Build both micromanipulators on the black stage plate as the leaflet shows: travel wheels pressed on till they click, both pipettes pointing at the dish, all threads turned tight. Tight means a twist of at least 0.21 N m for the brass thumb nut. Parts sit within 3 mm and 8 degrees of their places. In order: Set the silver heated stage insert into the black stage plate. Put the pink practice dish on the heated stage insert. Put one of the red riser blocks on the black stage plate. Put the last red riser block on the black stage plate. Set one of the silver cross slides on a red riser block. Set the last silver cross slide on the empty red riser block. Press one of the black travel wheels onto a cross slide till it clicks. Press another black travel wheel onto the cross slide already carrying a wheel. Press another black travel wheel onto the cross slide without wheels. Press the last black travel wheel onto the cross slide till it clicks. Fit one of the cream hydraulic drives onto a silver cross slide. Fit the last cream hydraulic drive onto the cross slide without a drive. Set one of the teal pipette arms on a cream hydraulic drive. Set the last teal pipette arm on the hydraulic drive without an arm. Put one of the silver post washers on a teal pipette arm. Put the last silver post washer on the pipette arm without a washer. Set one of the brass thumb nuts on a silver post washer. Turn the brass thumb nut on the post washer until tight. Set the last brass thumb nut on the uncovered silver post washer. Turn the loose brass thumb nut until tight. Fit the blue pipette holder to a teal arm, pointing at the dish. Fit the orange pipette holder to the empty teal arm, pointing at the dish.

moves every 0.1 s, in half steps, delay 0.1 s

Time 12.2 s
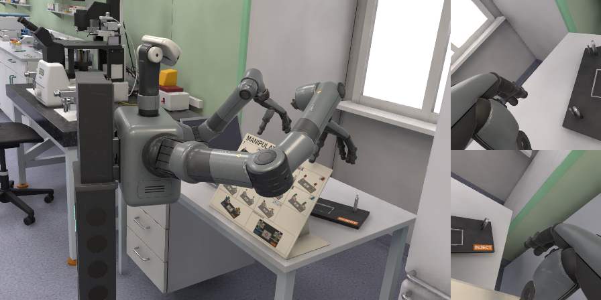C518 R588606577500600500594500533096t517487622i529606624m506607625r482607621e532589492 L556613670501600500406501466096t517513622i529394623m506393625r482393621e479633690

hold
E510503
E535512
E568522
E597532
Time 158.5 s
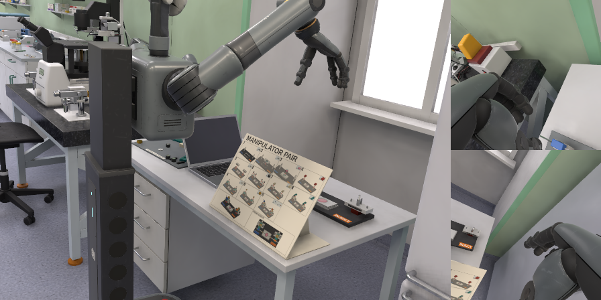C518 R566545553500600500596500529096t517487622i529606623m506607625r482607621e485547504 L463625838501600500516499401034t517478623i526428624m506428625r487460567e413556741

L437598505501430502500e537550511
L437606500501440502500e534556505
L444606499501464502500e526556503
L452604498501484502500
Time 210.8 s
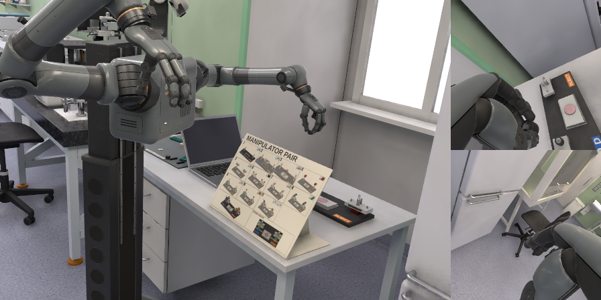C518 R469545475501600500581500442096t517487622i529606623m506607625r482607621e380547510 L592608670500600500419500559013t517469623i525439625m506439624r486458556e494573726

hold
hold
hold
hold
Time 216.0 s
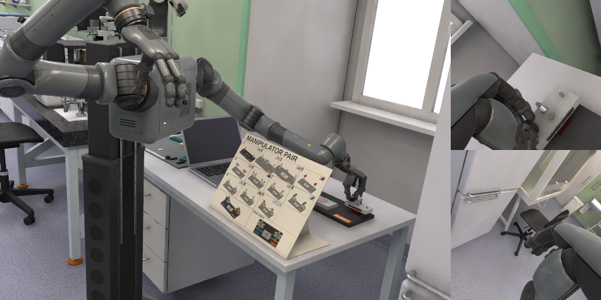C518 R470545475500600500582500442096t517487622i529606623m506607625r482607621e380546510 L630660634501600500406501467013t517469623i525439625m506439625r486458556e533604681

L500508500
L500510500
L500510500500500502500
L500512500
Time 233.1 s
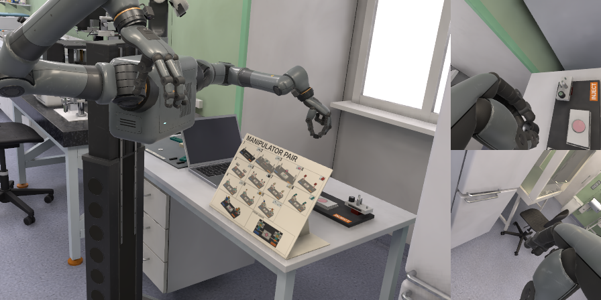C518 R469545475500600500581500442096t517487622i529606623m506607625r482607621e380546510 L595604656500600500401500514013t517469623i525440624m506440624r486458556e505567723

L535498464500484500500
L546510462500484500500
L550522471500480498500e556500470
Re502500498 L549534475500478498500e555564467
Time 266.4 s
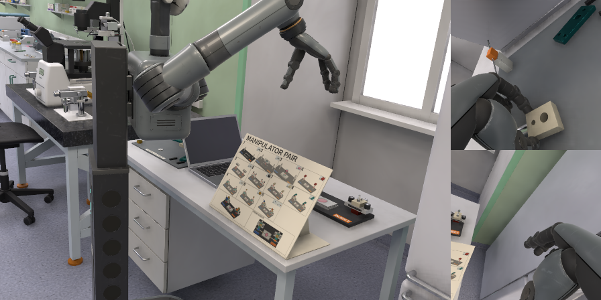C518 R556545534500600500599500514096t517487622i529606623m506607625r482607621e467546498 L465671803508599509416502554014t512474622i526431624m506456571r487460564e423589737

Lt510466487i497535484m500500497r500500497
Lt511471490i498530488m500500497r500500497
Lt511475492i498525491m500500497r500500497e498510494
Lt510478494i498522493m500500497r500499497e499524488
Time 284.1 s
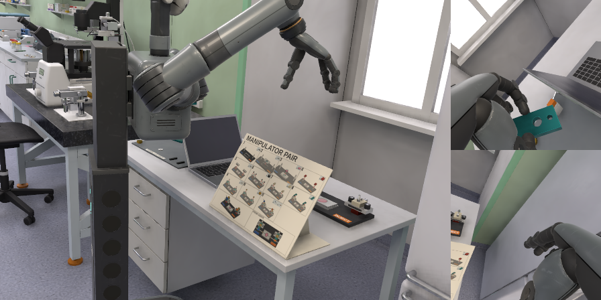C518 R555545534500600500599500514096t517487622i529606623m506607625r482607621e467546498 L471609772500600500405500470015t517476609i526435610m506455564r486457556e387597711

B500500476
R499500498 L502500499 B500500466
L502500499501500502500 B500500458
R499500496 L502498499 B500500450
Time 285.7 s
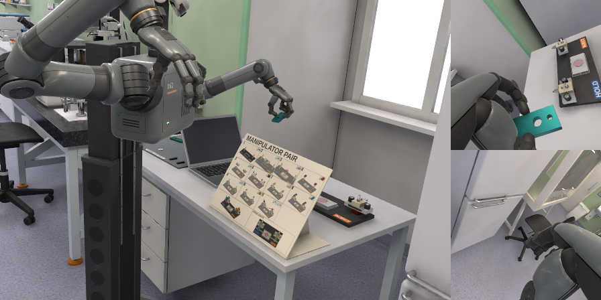C518 R466545474500600500580500440096t517487622i529606623m506607625r482607621e380546510 L574609703500600500411500545015t517476608i526435610m506455564r486457556e470597720

B500500431
B500500438
B500500444
R502500500 L500500502 B500500452
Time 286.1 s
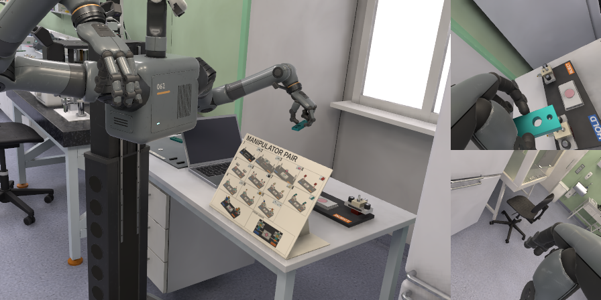C518 R443545472501600500569500428096t517487622i529606623m506607625r482607621e362546523 L587609679500600501419500559015t517476608i526435610m506455564r486457556e490597712

B500500460
B500500470
L498500502 B500500479
R502500500 B500500488
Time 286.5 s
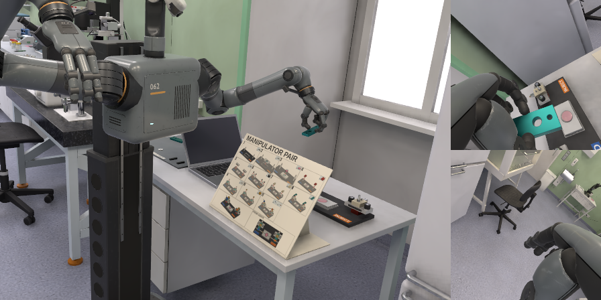C518 R428545472501600500561500421096t517487622i529606623m506607625r482607621e353546531 L593609664500600501426500567015t517476608i526434610m506455564r486457556e499597707

L500498504
R502500500 L500498502
hold
hold
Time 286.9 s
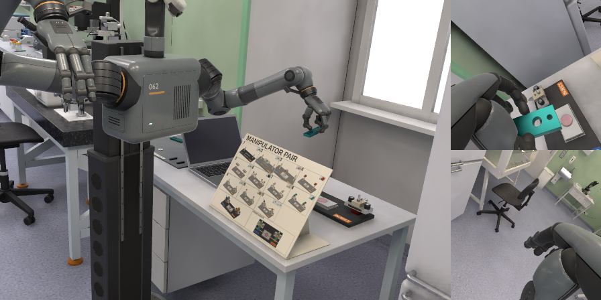C518 R428545472500600500561500421096t517487622i529606623m506607625r482607621e353546532 L593609664500600500426500568015t517476608i526434610m506455564r486457556e500597706

hold
L496506500498512502500
L492514501496528504500
L486528500496546504500
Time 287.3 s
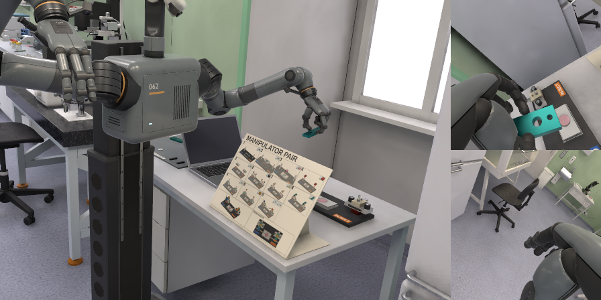C518 R428545472500600500561500421096t517487622i529606623m506607625r482607621e353546532 L592610664499600499433500574015t517476608i526435610m506455564r486457556e500597706

L482540500497562506500
L478544502497572508500
L478542502497576510500
L480538500499578510500
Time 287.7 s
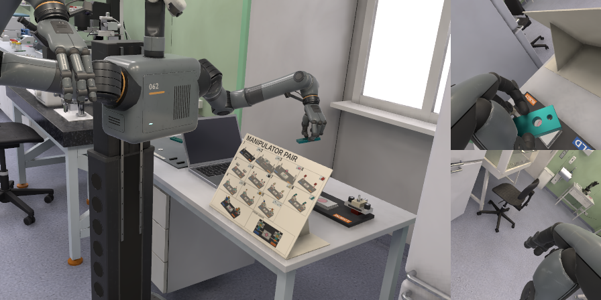C518 R428545472500600500561500421096t517487622i529606623m506607625r482607621e353546532 L587621664492600500485499599015t517476608i526435610m506455564r486457556e506596705

L480536500501578510500e552462500
L480534502503576510500e552428512
R498500500 L481532506505576510500e552406514
L479530508505576508500e557410502
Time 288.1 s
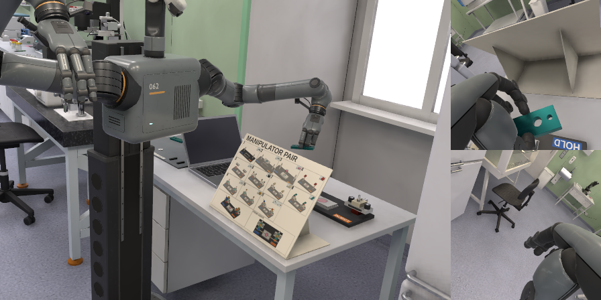C518 R428545472500600500561500421096t517487622i529606623m506607625r482607621e353546532 L583627665487599508536497593015t517476608i526435610m506455564r486457556e517582707

L481530506505576508500e555418490
L483532510507576505500e554420482
L485532512507576505500e550430476
L491530513509576505500e551440468
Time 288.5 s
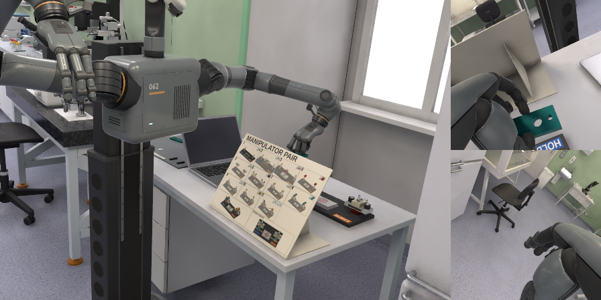C518 R428545472500600500561500421096t517487622i529606623m506607625r482607621e353546532 L579636668492597521585496552015t517476608i526434610m506455564r486457556e529566703

R500500500 L502528516508576503500e541464469
L512528515508576499500e537474470
L518530514508576499500e528496477
L526528513508576499500e517516486
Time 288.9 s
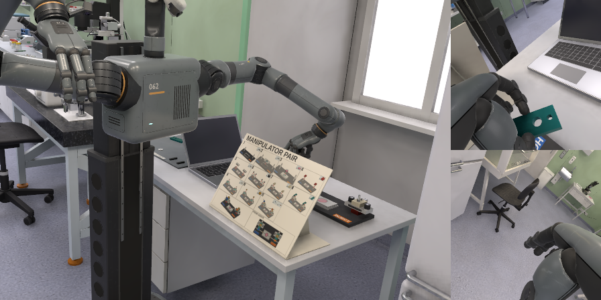C518 R428545472500600500561500421096t517487622i529606623m506607625r482607621e353546532 L583642671506596528600495497015t517476608i526434610m506455564r486457556e537560697

L527530511508576497500
L529534509508576495500
L529538507507570493500
L521538504505556493500
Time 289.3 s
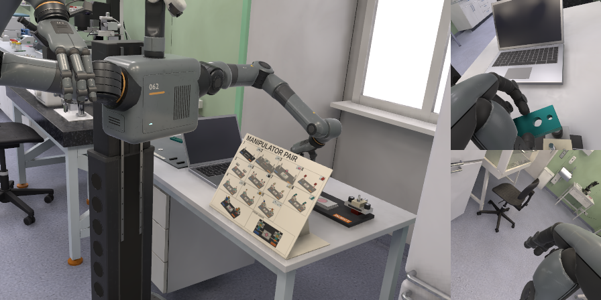C518 R428545472500600500561500421096t517487622i529606623m506607625r482607621e353546532 L589648673522594527587494450015t517476608i526434610m506455564r486457556e539565696

L510534501504540496500
L504522500502522496500
hold
hold
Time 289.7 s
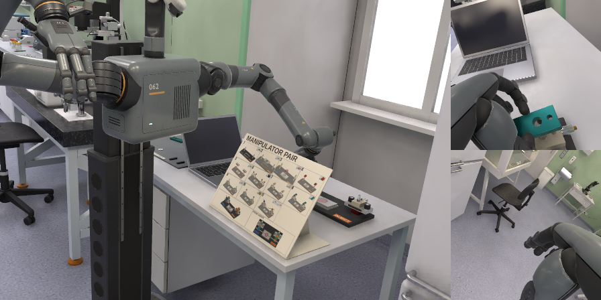C518 R428545472500600500561500421096t517487622i529606623m506607625r482607621e353546532 L591653673529593524575493434015t517476608i526434610m506455564r486457556e538566696

hold
L500498500492502505500
L502496502487504509500
L502496504485506510500
L502498502487506509500
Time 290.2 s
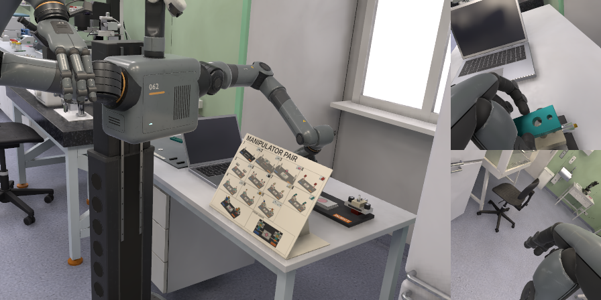C518 R428545472500600500561500421096t517487622i529606623m506607625r482607621e353546532 L591652673525595517574493433015t517476608i526434610m506455564r486457556e538563696

L500498500491504507500
hold
hold
L500502500
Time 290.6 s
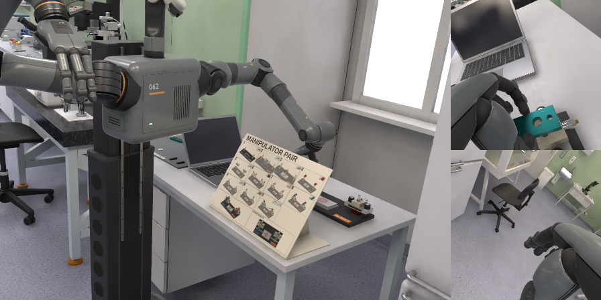C518 R428545472500600500561500421096t517487622i529606623m506607625r482607621e353546532 L591652673522597511573492432015t517476608i526434610m506455564r486457556e537562697

L500506500502500500500
L500514500
L500520498
L500524498
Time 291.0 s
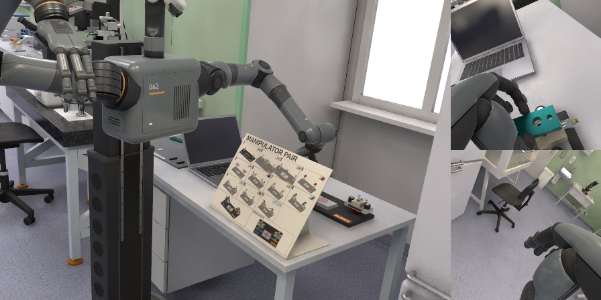C518 R428545472500600500561500421096t517487622i529606623m506607625r482607621e353546532 L591655673522597512573492432015t517476608i526434610m506455564r486457556e538565696

L502522500
L500518500
L500512500
L500510500
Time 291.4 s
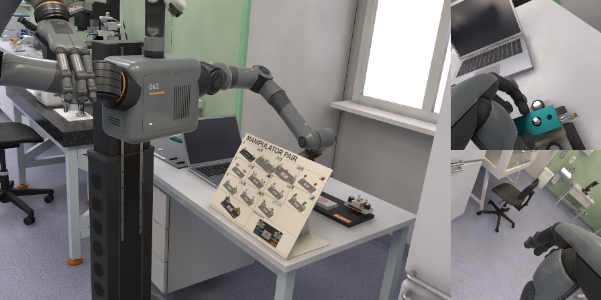C518 R428545472500600500561500421096t517487622i529606623m506607625r482607621e353546532 L591659673522597512573492432015t517476608i526434610m506455564r486457556e538569696

L500508500t501495498i499508496
Lt501498499i500503499
L500502500t500501500i500499500
Lt500502500
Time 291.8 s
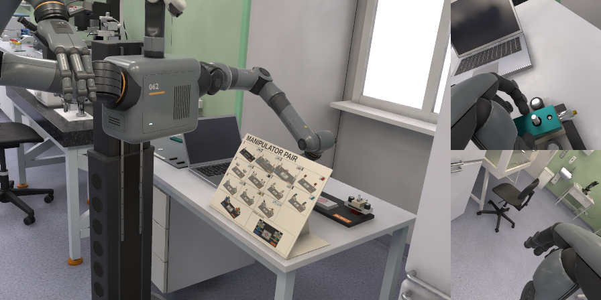C518 R428545472500600500561500421096t517487622i529606623m506607625r482607621e353546532 L591660673522597512573492432015t517476608i526434610m506455564r486457556e538570696

Lt500503500i500498500
L500502500t500503500i500497500
Lt500505500i501492500m500500502r500501502
Lt500503500m500501505r500501505
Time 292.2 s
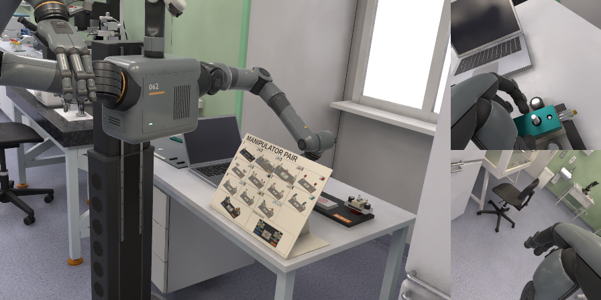C518 R428545472500600500561500421096t517487622i529606623m506607625r482607621e353546532 L591661673522597512573492432020t517479608i526431610m506455564r486457556e538570696

Li500496499m500502507r500503506
L498490498500498500500t500499499m500501507r500502506
L498472496500494500500m500500506r500501505
L497450488498480502500t500502500i500497500
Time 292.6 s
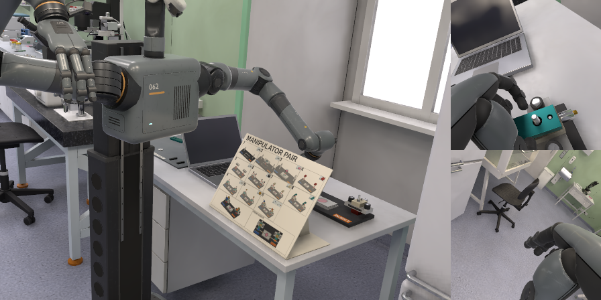C518 R428545472500600500561500421096t517487622i529606623m506607625r482607621e353546532 L591659673522597513574492433023t517481608i526426609m506457572r487460564e538568696

L495432472497458506500t500503500r500500502
L495426458493440509500i500498500e518482484
L499430452493430507500e520482482
L503436453491426507500e515490486
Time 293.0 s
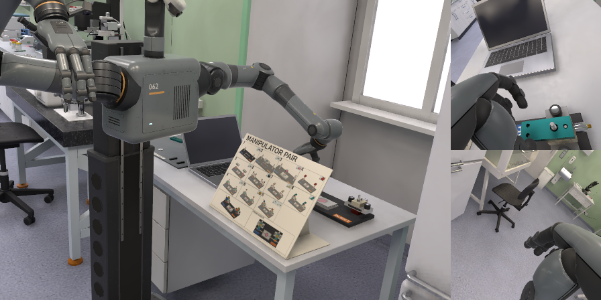C518 R428545472500600500561500421096t517487622i529606623m506607625r482607621e353546532 L590645666514598515592493461028t517484608i527423609m506456574r487460566e540563694

L505442455489426507500e507502493
R500498500 L509444457489426505500e502506498
L514444458490426503500e500496502
L515444458488424501500e494480505
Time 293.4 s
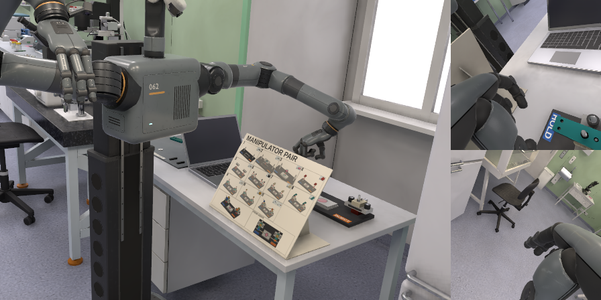C518 R428545472500600500561500421096t517487622i529606623m506607625r482607621e353546532 L591631655502599511597496522028t517484608i527423609m506456574r487460566e541563693

L519444458488426499500e493464507
L522440459490428499500e491454507
L524438459490432497500
L524442463492442497500
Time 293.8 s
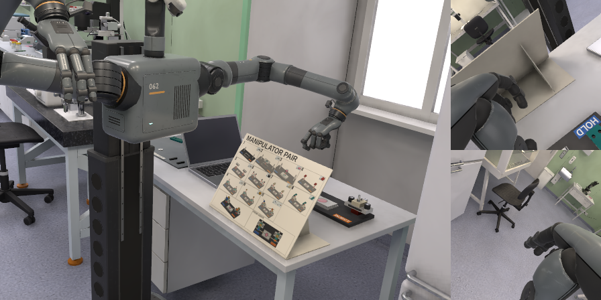C518 R428545472500600500561500421096t517487622i529606623m506607625r482607621e353546532 L595620647499600504576498564028t517484608i527423609m506456574r487460566e539553695

R498500500 L521456470494460497500
L514474478496476498500
L505490491
L502498498
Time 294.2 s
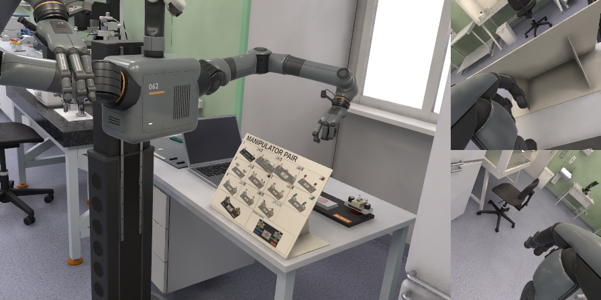C518 R428545472500600500561500421096t517487622i529606623m506607625r482607621e353546532 L598612642500600500557500582028t517484608i527423609m506456574r487460566e537550695

hold
R500500500 L500500502
B500500501
B500500506
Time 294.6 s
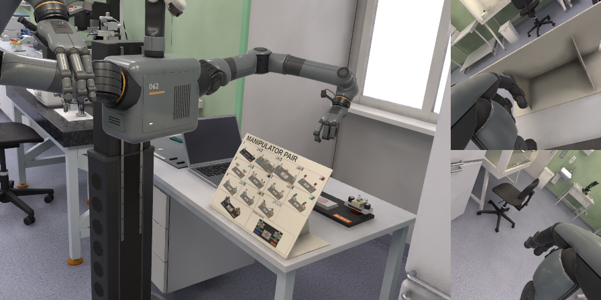C518 R428545472500600500561500421096t517487622i529606623m506607625r482607621e353546532 L598612642500600500557500582028t517484608i527423609m506456574r487460566e537550696

B500500514
B500500522
R502498502 L500500502 B500500530
B500500536
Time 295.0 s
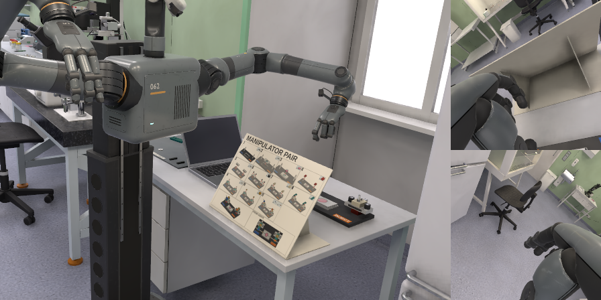C518 R436545472501600500565500424096t517487622i529606623m506607625r482607621e358546527 L596612651500600500552500585028t517484608i527423609m506456574r487460566e532550701

R502500500 B500500542
L500500502 B500500548
B500500554
B500500559
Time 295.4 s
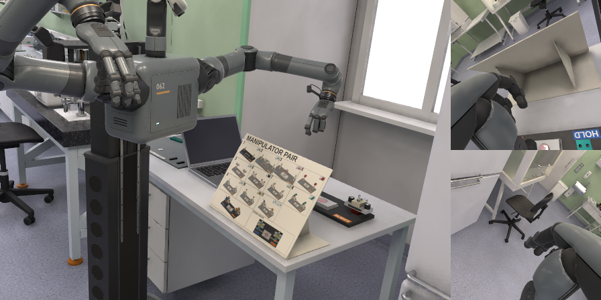C518 R457545473500600500576500434096t517487622i529606623m506607625r482607621e371546516 L589612673500600500539500592028t517484608i527423609m506456574r487460566e519551714

R502500502 B500500564
B500500569
L498500502 B500500574
B500500576
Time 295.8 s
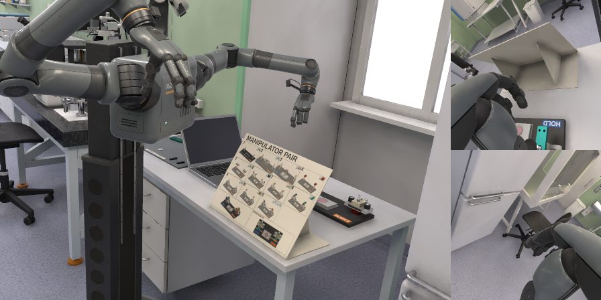C518 R485545479500600500587500451096t517487622i529606623m506607625r482607621e392546504 L574612702500600500520500598028t517484608i527423609m506456574r487460566e496551728

L499500502500498500500 B500500579
B500500582
B500500584
B500500586
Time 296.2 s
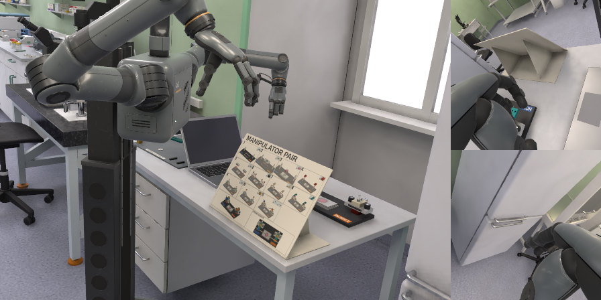C518 R512545492500600500596500471096t517487622i529606623m506607625r482607621e419546496 L552612729500600500498500600028t517484608i527423609m506456574r487460566e467551738

B500500586
B500500585
R500498500 B500500584
B500500583
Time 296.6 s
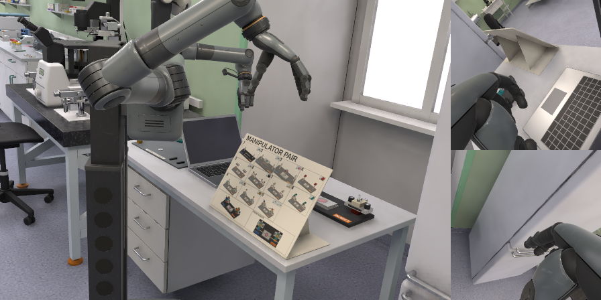C518 R540545514500600500600500496096t517487622i529606623m506607625r482607621e449546495 L519612754500600500473500596028t517484608i527423609m506456574r487460566e434551741

R500500500 B500500582
B500500579
B500500575
B500500571
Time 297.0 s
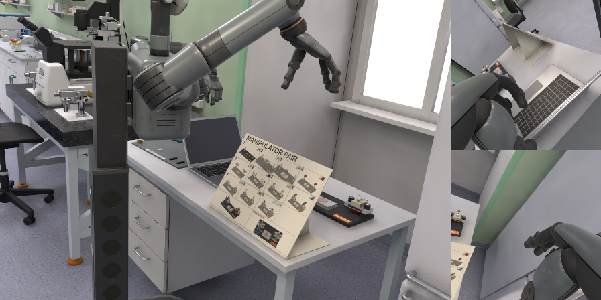C518 R562545545500600500597500523096t517487622i529606623m506607625r482607621e477545501 L478612770500600500448500586028t517484608i527423609m506456574r487460566e404551736

R499500498 B500500566
B500500562
R499500498 L501500497 B500500556
B500500551
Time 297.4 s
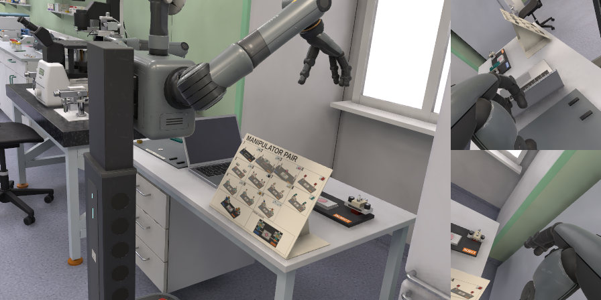C518 R572545567500600500592500539096t517487622i529606623m506607625r482607621e497546510 L451612774500600500434500576028t517484608i527423609m506456574r487460566e381551727

B500500544
R499500498 B500500538
L502498501 B500500531
B500500525
